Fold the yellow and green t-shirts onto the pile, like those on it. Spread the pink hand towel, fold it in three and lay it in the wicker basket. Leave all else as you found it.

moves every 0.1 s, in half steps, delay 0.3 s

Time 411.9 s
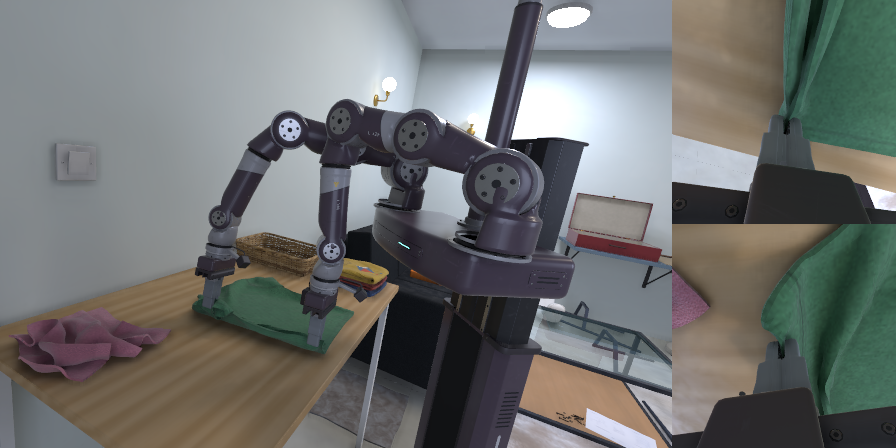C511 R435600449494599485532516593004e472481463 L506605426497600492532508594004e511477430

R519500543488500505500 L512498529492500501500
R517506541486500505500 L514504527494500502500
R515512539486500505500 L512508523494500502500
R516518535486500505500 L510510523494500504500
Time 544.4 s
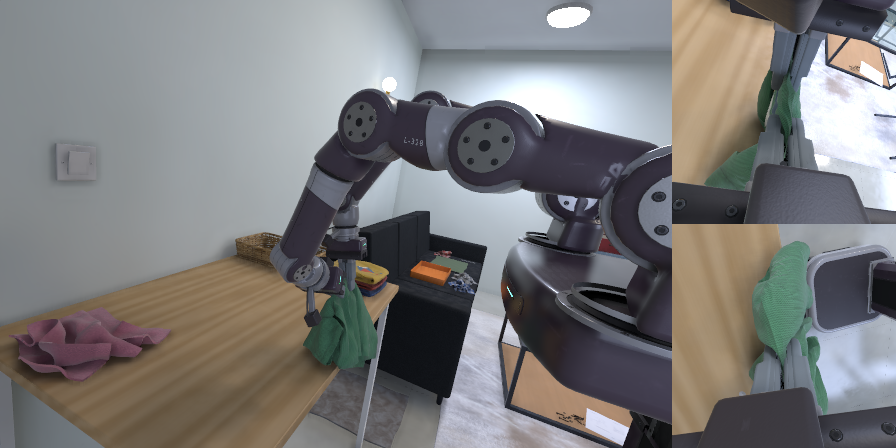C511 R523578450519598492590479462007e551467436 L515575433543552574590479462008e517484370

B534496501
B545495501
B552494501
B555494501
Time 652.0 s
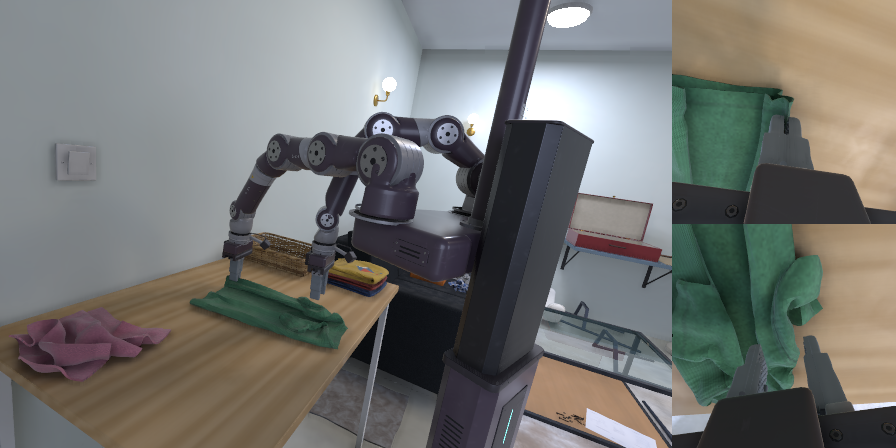C511 R504595478501600500529499596036e530473476 L433606502496600504529497596002e471498467

hold
hold
hold
R499522512500500500495
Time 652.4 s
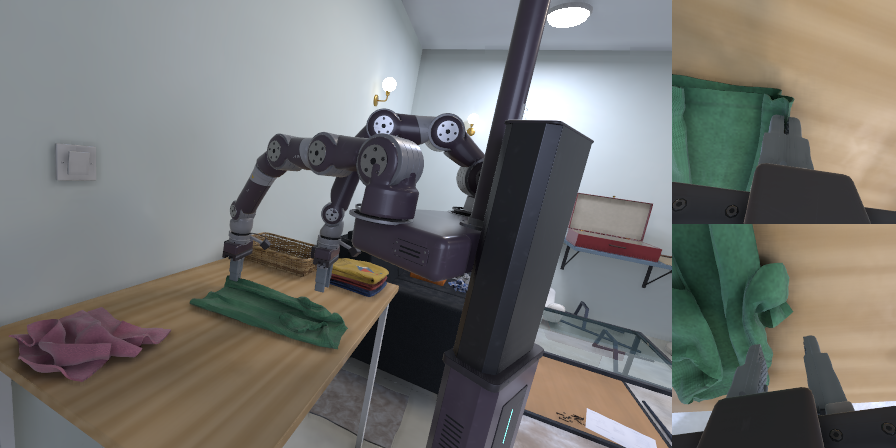C511 R506594483500600500529500596036e531472480 L433606502496600504529497596002e471497467

R496548522
R497562518
R500560506 L502498500498500500500
R502548500
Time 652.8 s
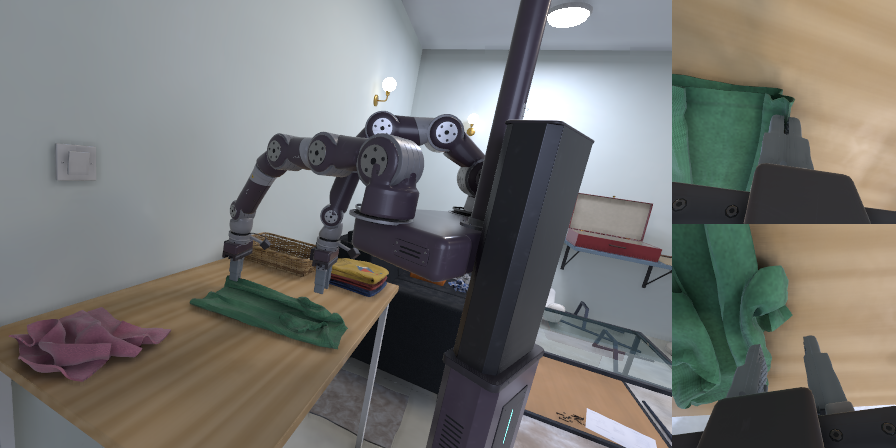C511 R505597484500600500529500596031e531473480 L433606501496600504529497596002e471497467

R504534498
R504522500
R502516500
R502512500
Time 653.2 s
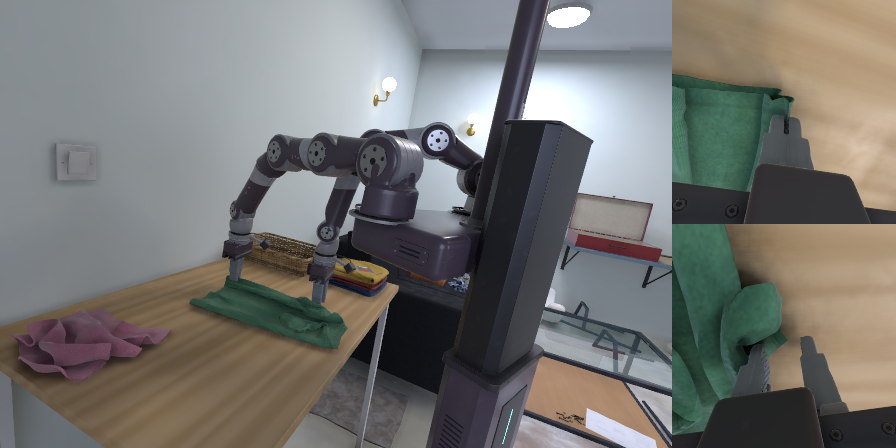C511 R505610486501600500529500596031e528486482 L433606502496600503529498596002e471498468

R502508498
hold
hold
hold
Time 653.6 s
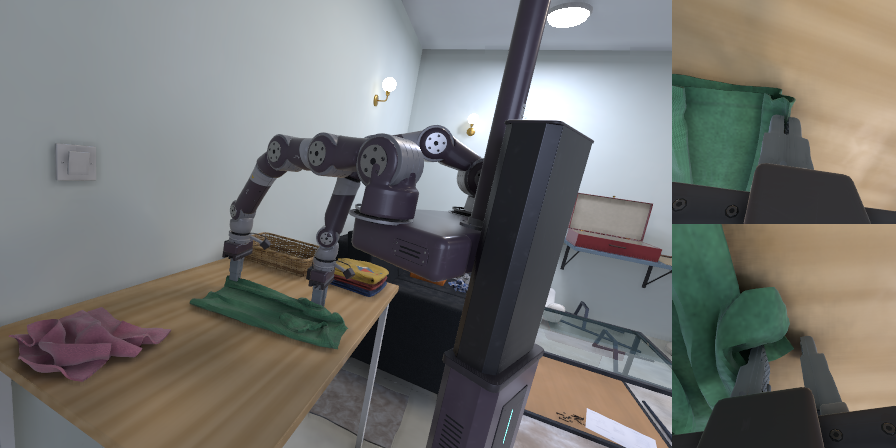C511 R505612486500600500529500596031e528489482 L433606502496600503529498596002e471498468

R504502500
hold
R504502500500500500495
hold
R504502500500500500495
hold
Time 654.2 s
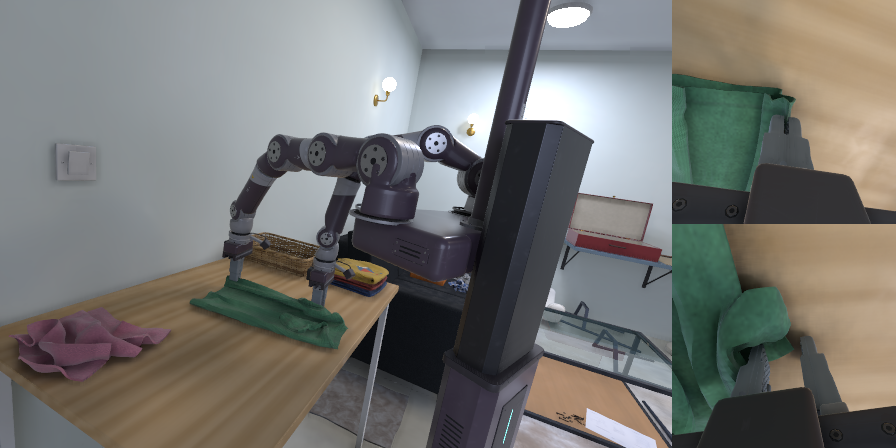C511 R505613486500600500529500596029e528489482 L433606502496600503529498596002e471498468

R504502500500500500495
hold
R504502500502502498495
hold
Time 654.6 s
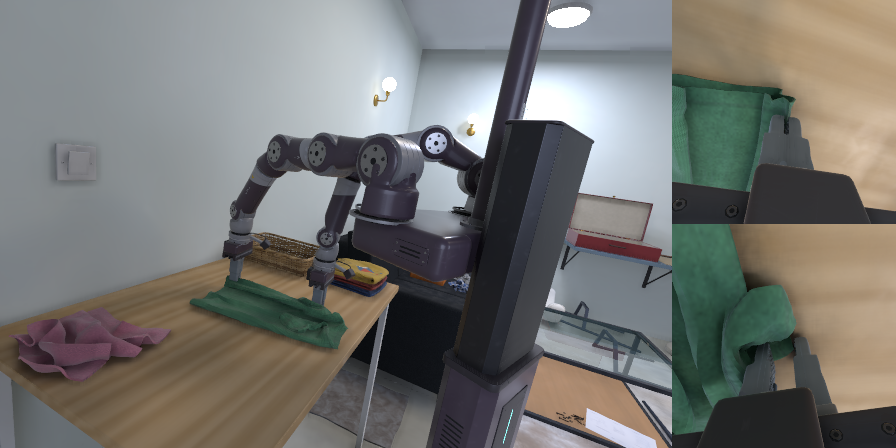C511 R505613486500600499529501596016e528489482 L433606502496600503529498596002e471498468

R504502500500500500497
hold
R504502500500500500497
hold
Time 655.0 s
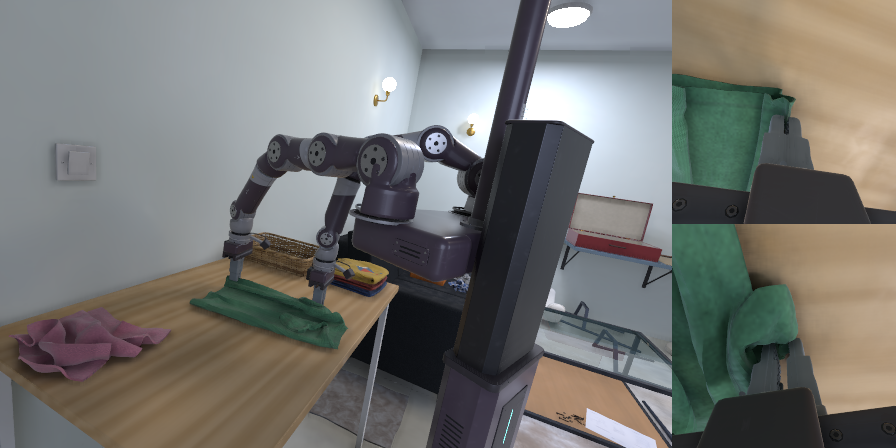C511 R504613486500600500530500596007e528489482 L433606502496600503529498596002e471498468

hold
hold
hold
hold
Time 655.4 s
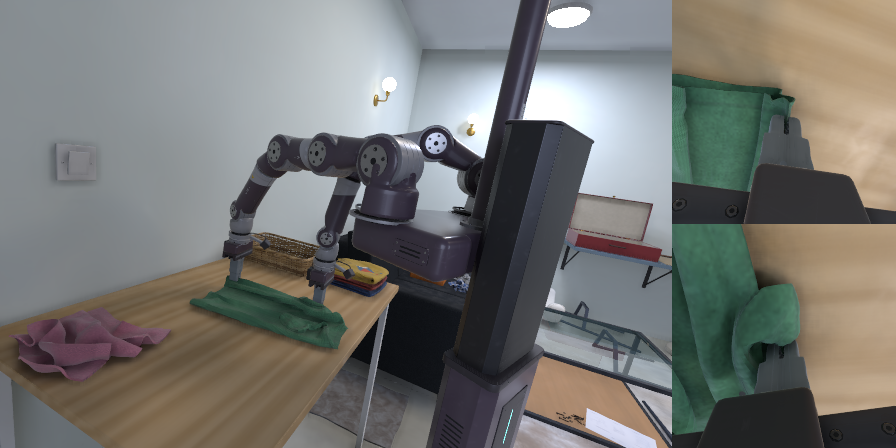C511 R504613486500600500529500596003e528489482 L433606502496600503529498596002e471498468

R507492509 L505500508
R511484521 L509504517
R513480537 L510506523502500502500
R517480547 L512506523504500502500
R520486552 L510504523
R518492553 L510506523502500502500
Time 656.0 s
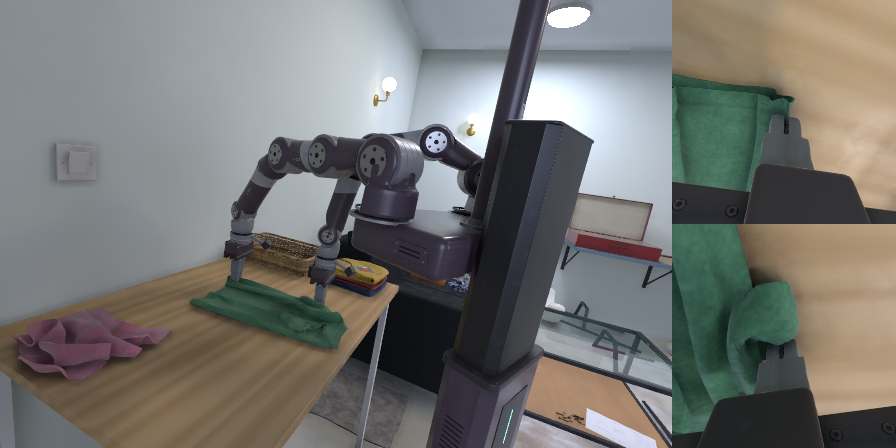C511 R506610490500600500529501596003e528487486 L434607504496600503529498596002e473500469

R518498553 L508508523504500502500
R518500551 L511508521504500502500
R519502547 L509506519
R515502539 L507504513
